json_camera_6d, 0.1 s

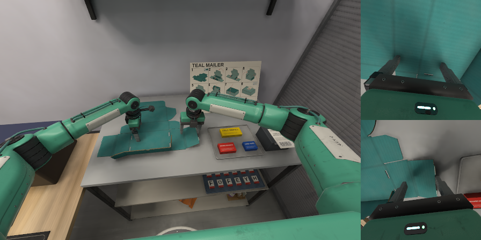R 50 59 755, -8 70 71, 99 -2 13, 77. L -229 61 794, 0 70 72, 12 71 -69, 110. Base. Head -6 46. Camera 627, 0 -70 -72
{"right": {"position": [0.050, 0.059, 0.755], "rotation": [-0.108, -0.717, 0.689, 0.991, -0.024, 0.131], "gripper": 0.077}, "left": {"position": [-0.229, 0.061, 0.794], "rotation": [0.993, -0.085, 0.086, 0.121, 0.712, -0.691], "gripper": 0.110}, "base": [0.000, 0.000, 0.000], "head": [-0.100, 0.799]}

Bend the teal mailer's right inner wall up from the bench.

{"right": {"position": [0.023, 0.045, 0.737], "rotation": [-0.112, -0.717, 0.689, 0.989, -0.014, 0.145], "gripper": 0.075}, "left": {"position": [-0.227, 0.075, 0.806], "rotation": [0.994, -0.080, 0.075, 0.110, 0.713, -0.693], "gripper": 0.110}, "base": [0.000, 0.000, -0.001], "head": [-0.098, 0.799]}
